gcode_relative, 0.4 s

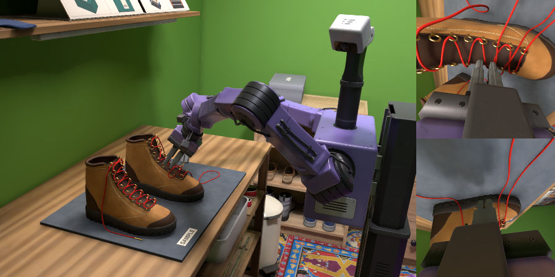R 582 -32 87, -6 52 -85, -99 -12 0, 3. L 576 112 133, 53 1 -85, -85 -1 -53, 12. Base. Camera 58 1267 671, 30 -89 -34, -94 -33 4

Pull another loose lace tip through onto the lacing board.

T1 G91 G1 X7.1 Y-77.5 Z-29.4 A-10.1 B-1.2 C-1.5 S0.1
